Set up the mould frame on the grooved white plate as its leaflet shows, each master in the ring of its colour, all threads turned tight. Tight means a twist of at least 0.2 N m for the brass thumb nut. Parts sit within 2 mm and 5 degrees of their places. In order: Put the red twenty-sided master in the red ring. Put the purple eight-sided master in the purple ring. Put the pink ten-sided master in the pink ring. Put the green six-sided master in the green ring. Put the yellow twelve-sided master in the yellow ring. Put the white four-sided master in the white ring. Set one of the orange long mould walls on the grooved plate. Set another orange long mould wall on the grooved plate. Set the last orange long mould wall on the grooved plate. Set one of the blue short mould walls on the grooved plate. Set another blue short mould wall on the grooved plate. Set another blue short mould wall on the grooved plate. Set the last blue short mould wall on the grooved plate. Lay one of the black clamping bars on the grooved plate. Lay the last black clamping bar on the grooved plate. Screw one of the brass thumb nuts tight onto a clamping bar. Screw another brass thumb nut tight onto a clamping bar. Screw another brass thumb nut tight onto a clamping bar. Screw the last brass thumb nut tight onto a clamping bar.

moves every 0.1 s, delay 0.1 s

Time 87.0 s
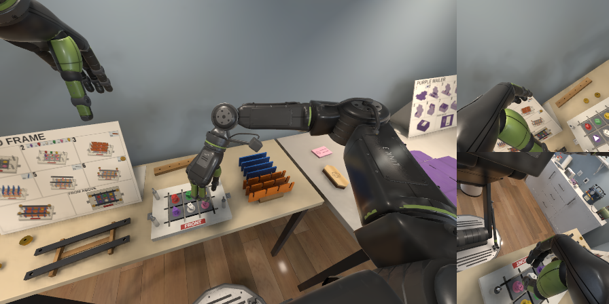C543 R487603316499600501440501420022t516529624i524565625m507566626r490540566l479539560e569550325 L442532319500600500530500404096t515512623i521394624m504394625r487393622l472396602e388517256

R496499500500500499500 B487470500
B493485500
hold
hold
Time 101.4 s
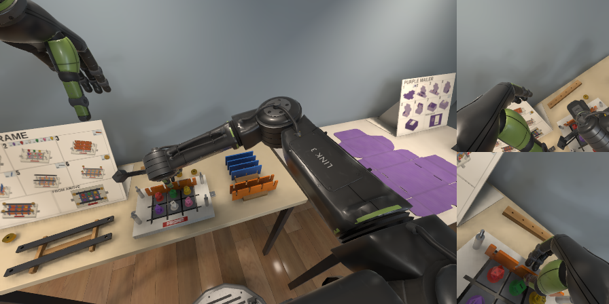C543 R449621338499600500469500595011t514534624i524560625m506560625r490543556l478542551e530549324 L441532319500600500530500405096t515512623i521394624m504394625r487393622l472396602e391518256

R501497499r500500505l501498506
R501491500r500499503l500499503
R503483500r500500502l500500503
R515476500r500500502l500500502e515482502
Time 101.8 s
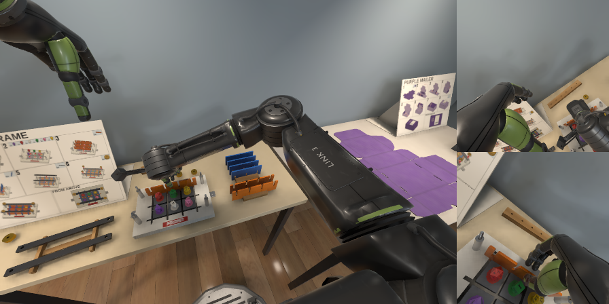C543 R449619339499600500469500595011t515534624i523560625m506560625r490541562l478540556e530548324 L441532319500600500530500405096t515512623i521394624m504394625r487393622l472396602e391518256

R530474501r500500502
R543482503r500500502
R551492502r500500502l501500501
R554496503499501499500r500500502e550493502
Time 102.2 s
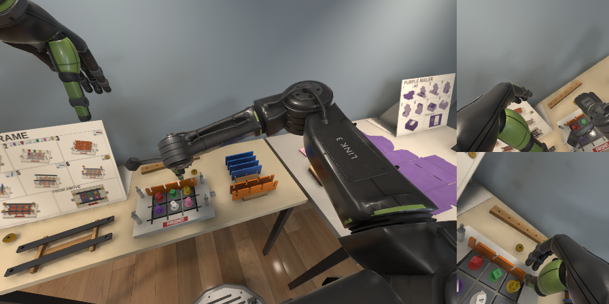C543 R463611339498600500469499595011t515534624i523560625m506560625r490541564l478540558e542542326 L441533319500600500530500405096t515512623i521394624m504394625r487393622l472396602e391518256

R554496503e550492498
R554497502l500499501e551494494
R554497502
R554496502
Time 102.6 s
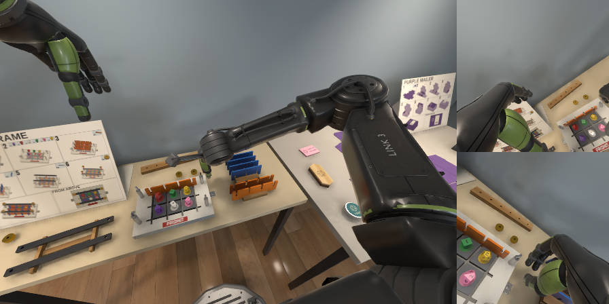C543 R486609341499600500470500595011t515534624i523560625m506560625r490541565l479539559e565538325 L440532319500600500530500405096t515512623i521394624m504394625r487393622l472396602e391518256

R553496503500501499500
R553497502e553501478
R553498502e552503473
R549503502e547509472
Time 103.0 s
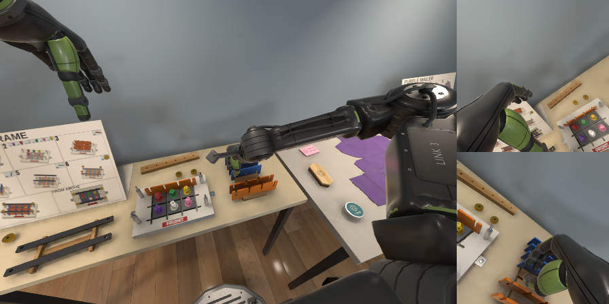C543 R510608342499600500471500596011t515534624i523560625m506560625r490541565l478539560e589539317 L440532319500600500530500405096t515512623i521394624m504394625r487393622l472396602e391518256

R543510502499501499500e538514475
R526515501e521511486
R509516499
R501509499500500500500
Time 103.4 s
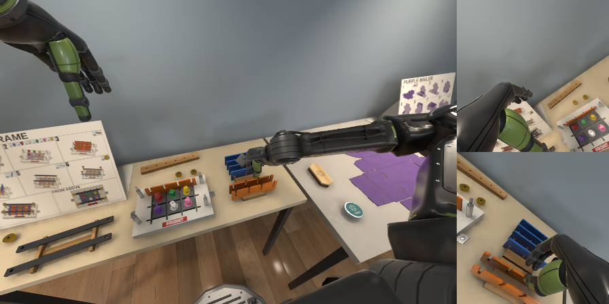C543 R524614343500600499471501596011t515534624i523560625m506560625r490541565l478539560e605544307 L440532320500600500530500405096t515512623i521394624m504394625r487393622l472396602e390518256

R499502499
hold
hold
hold
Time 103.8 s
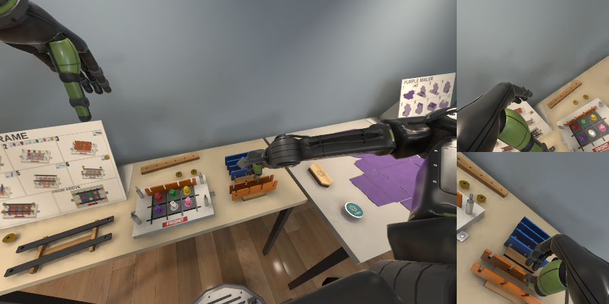C543 R525615343500600499471501596011t515534624i523560625m506560625r490541565l478539560e605546307 L440533320500600500530500405096t515512623i521394624m504394625r487393622l472396602e391518256

hold
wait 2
R498499499
hold
hold
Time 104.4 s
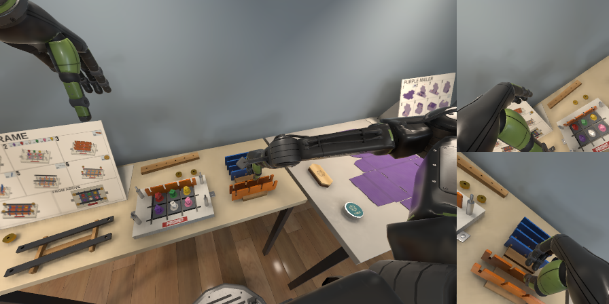C543 R524615343500600499471501596011t515534624i523560625m506560625r490541565l478539560e605546307 L440533320500600500530500405096t515512623i521394624m504394625r487393622l472396602e391518256

hold
R500503499
R500507498
R500511498
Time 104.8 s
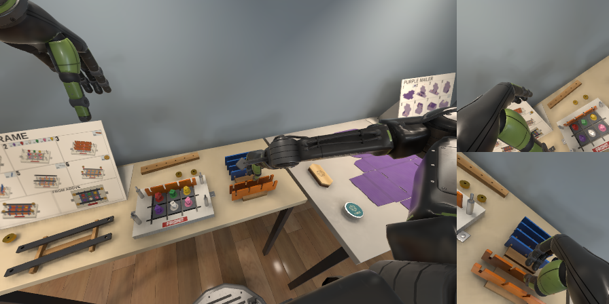C543 R524617343500600499471501596011t515534624i523560625m506560625r490541565l478539560e605546308 L440533320500600500530500405096t515512623i521394624m504394625r487393622l472396602e391518256

R500512498500499500500
R500510499
R500507499
hold
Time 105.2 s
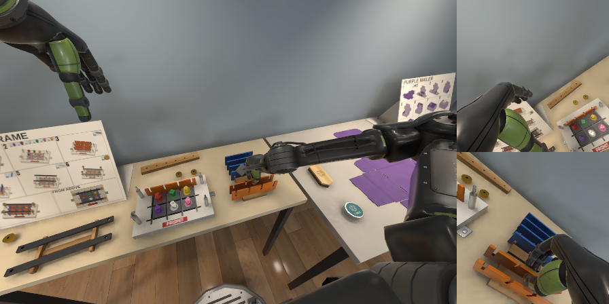C543 R524622343500600499471501596011t515534624i523560625m506560625r490541565l478539560e604548308 L440533320500600500530500405096t515512623i521394624m504394625r487393622l472396602e391518256

hold
hold
R500500500t500505500i500495500m500496500
hold
R500500499t500505500i500494500m500496500
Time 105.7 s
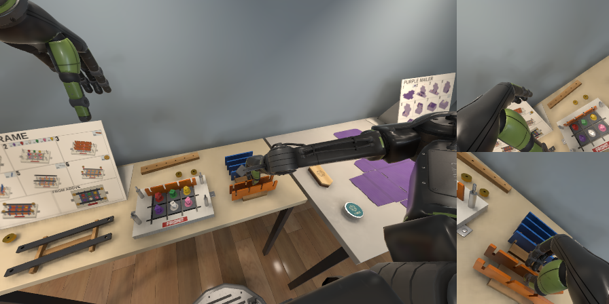C543 R524622343500600499471501596007t515536624i524558626m506558625r490541565l478539560e604549309 L440533320500600500530500405096t515512623i521394624m504394625r487393622l472396602e391518256

Rt500505500i500494500m500496500
Rt501500500i500499500m500496501
Rt501503499i500497499m501500500
Rt501508497i499496498m500499498l501500499
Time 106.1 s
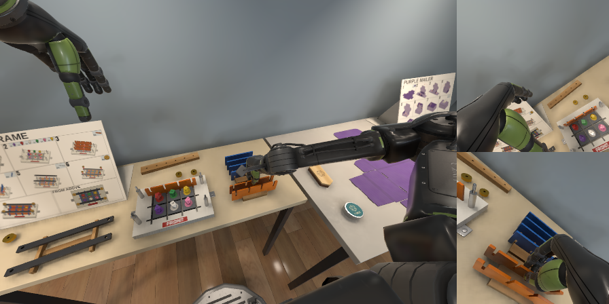C543 R524622343500600499471501596003t515537625i524555626m506554626r490541565l478539560e604549309 L440533320500600500530500405096t515512623i521394624m504394625r487393622l472396602e391518256

Rt501513496i499494498m500497497r500500497l501500497
Rt501514495i498492497m499495497
R499498499t501513496r500500497l501500497
R499495499t501512496r500500497l501501497
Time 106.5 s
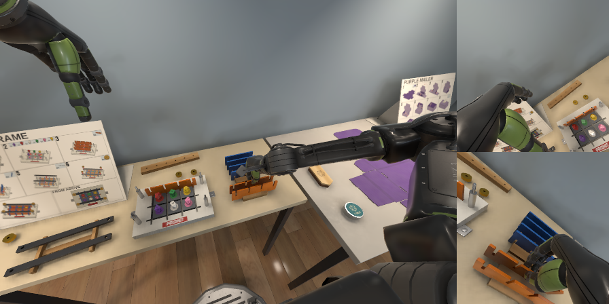C543 R524623343500600499471501596001t515539624i524555626m506555625r490541563l479539557e604549309 L440533320500600500530500405096t515512623i521394624m504394625r487393622l472396602e391518256

R499489499m500495498
R498479499r500500497l500500498
R493472498r500501497l500500498e497485500
R476474494e478482513
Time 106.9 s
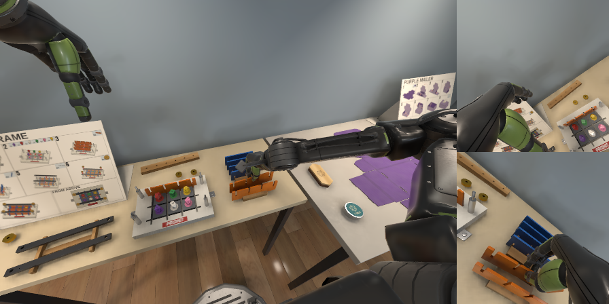C543 R524616343499600499471501596000t515539624i524554626m506555625r490540560l479539554e604547308 L440533320500600500530500405096t515512623i521394624m504394625r487393622l472396602e391518256

R458480489500500499500e461482525
R449485488r499501498l500501499e447485529
R446489488501500498500e443487527
R446491487e440489522
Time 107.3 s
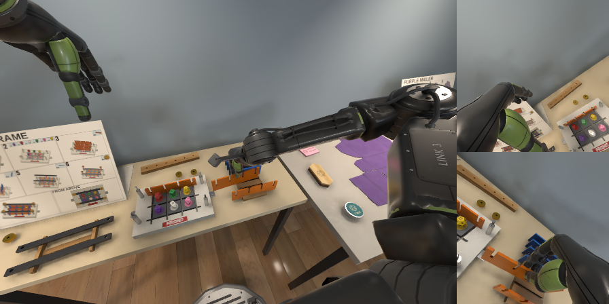C543 R506609339501600499471501596000t514539624i524554626m506555625r490542557l479540552e590540317 L440533320500600500530500405096t515512623i521394624m504394625r487393622l472396602e391518256

R448492486t502512496r500501499l500501499e441490515
R448490486501500499500
R448490487
R447491487
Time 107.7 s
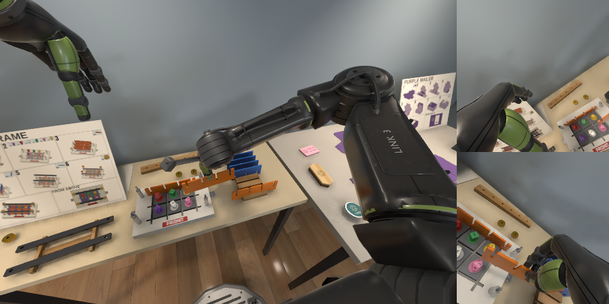C543 R482605333503600500471501596000t515539624i524554626m506555625r490543556l478541551e564535324 L440532319500600500530500405096t515512623i521394624m504394625r487393622l472396602e391518256

R447492487500500500500e444497497 L501499499
R448492487501500499500e444497493
R451496488501500499500e449502491
R466515491e462513494
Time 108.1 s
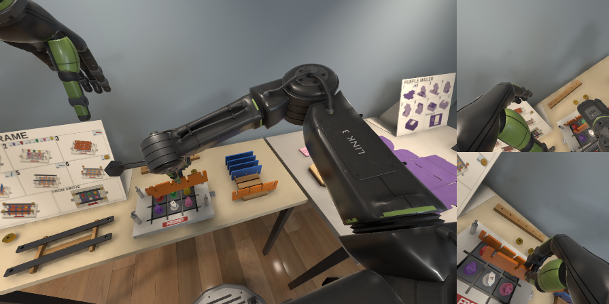C543 R459602328505600501471501596000t515539624i524554626m506555625r490543556l478541551e539534323 L441532319500600500530500405096t515512623i521394624m504394625r487393622l472396602e391518256

R484532495e477520498
R496531498
R501522500
R502511500
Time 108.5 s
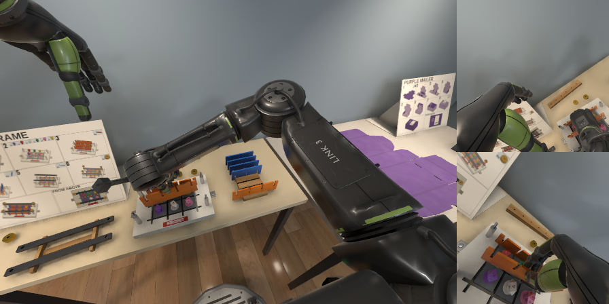C543 R452614326505600501471501596000t515539624i524554626m506555625r490543556l478541551e527540322 L441532319500600500530500405096t515512623i521394624m504394625r487393622l472396602e392517256

hold
hold
hold
hold
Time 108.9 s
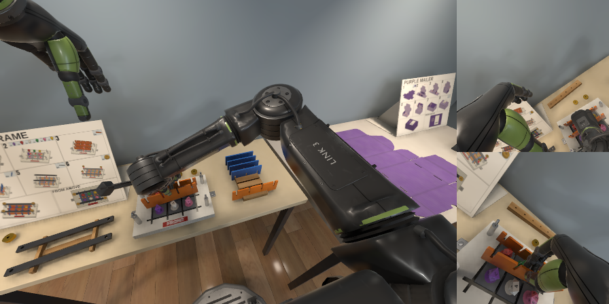C543 R452616326505600501471501596000t515539624i524554626m506555625r490543556l478541551e527542322 L441532319500600500530500405096t515512623i521394624m504394625r487393622l472396602e391518256

hold
hold
hold
R502499500
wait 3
R502499500501504500500
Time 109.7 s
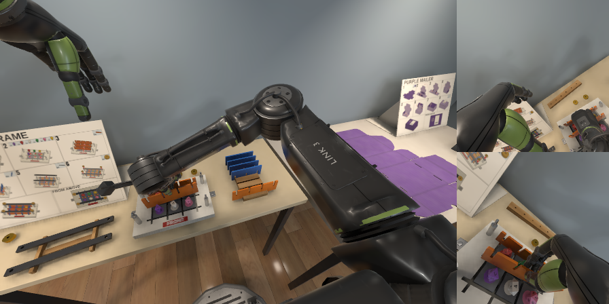C543 R452616326505600501471501596000t515539624i524554626m506555625r490543556l478541551e527542322 L441532319500600500530500405096t515512623i521394624m504394625r487393622l472396602e391518256

R501499500502507500500
R500500499
R501501499
hold
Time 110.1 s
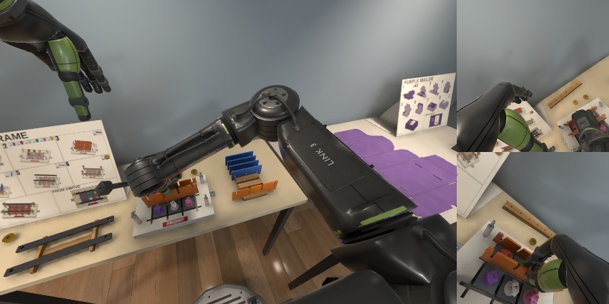C543 R452616326505600502477499597000t515539624i524554626m506555625r490543556l478541551e525543321 L441532319500600500530500405096t515512623i521394624m504394625r487393622l472396602e391518256

R502501500
R501502500
R501502499
R501502499
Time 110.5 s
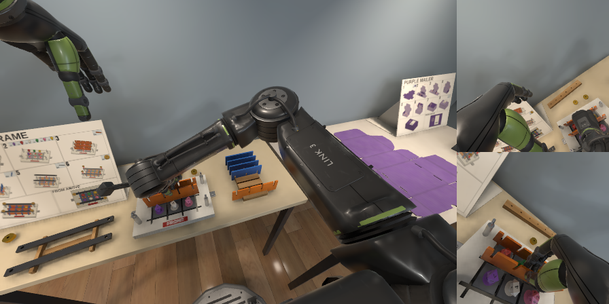C543 R452617327505600502477499597000t515539624i524554626m506555625r490543556l478541551e525543322 L441532319500600500530500405096t515512623i521394624m504394625r487393622l472396602e391518256

R501501499
R501500499
hold
Rt503512496m500494497
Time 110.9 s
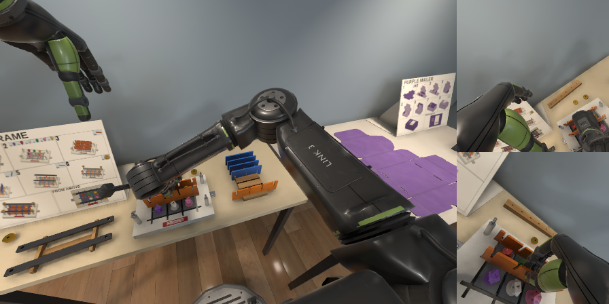C543 R452618326505600502477499597000t515539624i524554626m506555625r490543556l478541551e525544322 L441532319500600500530500405096t515512623i521394624m504394625r487393622l472396602e391518256

hold
hold
R500499499
R499500499
R499500499
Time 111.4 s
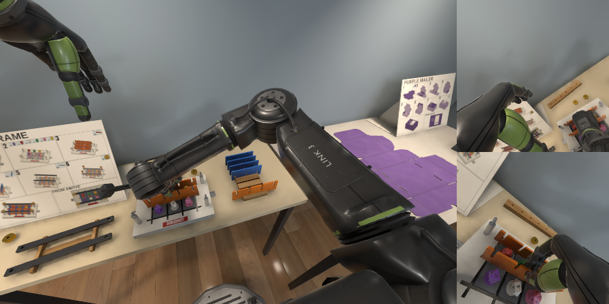C543 R452618326505600502477499597000t515539624i524554626m507555625r490543556l478541551e525544321 L441532319500600500530500405096t515512623i521394624m504394625r487393622l472396602e391518256

R500500500
R502501500500500501500
R503502500499500503500
R504502500499500504500
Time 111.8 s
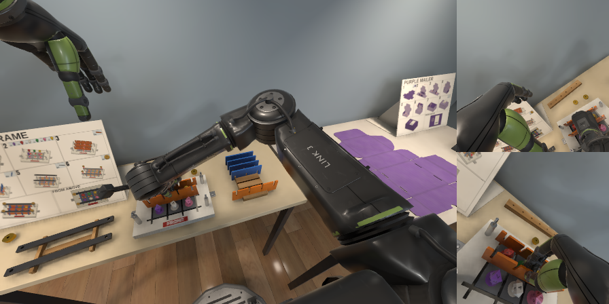C543 R452619326505600502477499597000t515539624i524554626m507555625r490543556l478541551e525545322 L441532319500600500530500405096t515512623i521394624m504394625r487393622l472396602e392518256

R503502500499500503500
R502502500
R502502500
R502502499
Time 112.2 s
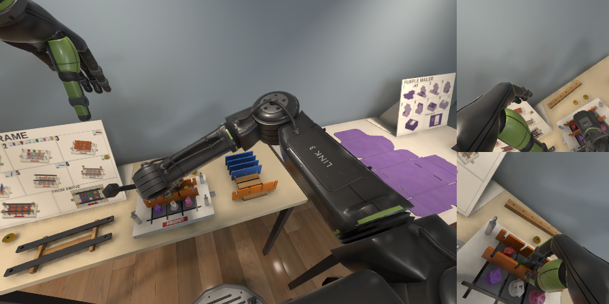C543 R452620327501600500477500597000t515539624i524554626m507555625r490543556l478541551e527546323 L441532319500600500530500405096t515512623i521394624m504394625r487393622l472396602e391517256

R501502499
hold
hold
Rt502509497i499495498m499495498
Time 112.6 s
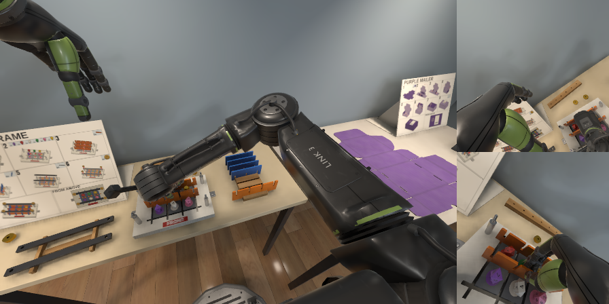C543 R452621327501600501477499597000t515539624i524554626m507555625r490543556l478541551e527547323 L441532319500600500530500405096t515512623i521394624m504394625r487393622l472396602e391518256

Rt501503499i500498499m500498499
Rt500499500i500501500m500501500
Rt500497500i500503500m500503500
Rt500495500i500505500m500505500
Ri499506500m500505500r500499502l500500503
Ri499504500m500502500r500498506l500499503
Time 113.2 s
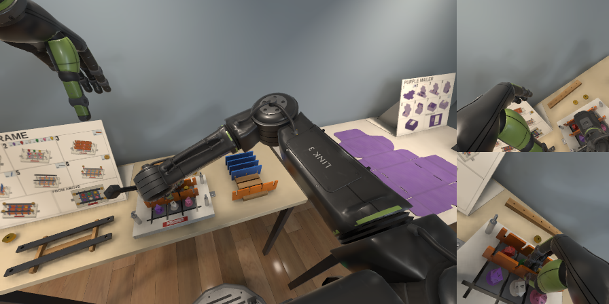C543 R452622327501600501477500597007t515536625i524557626m507558625r490543556l478541551e527547323 L441532319500600500530500405096t515512623i521394624m504394625r487393622l472396602e391518256

Rr500499504l501498506
R502498500
R502491500r500500502l500500503e500493499
R503483500l500500502e503486499
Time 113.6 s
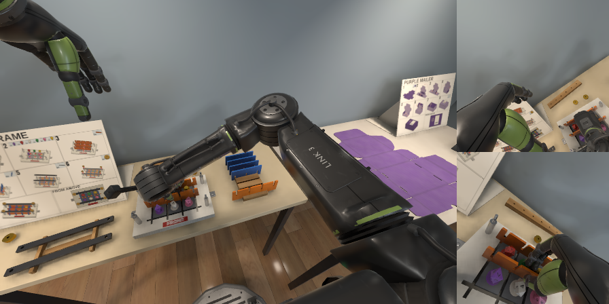C543 R452622327501600501477500597012t515533625i524561626m507560625r490541561l479539557e527547323 L441532319500600500530500405096t515512623i521394624m504394625r487393622l472396602e391518256

R514476501r500500502
R529474502r500500502
R542481504500499501500r500500502l501500501
R550491506r500500502
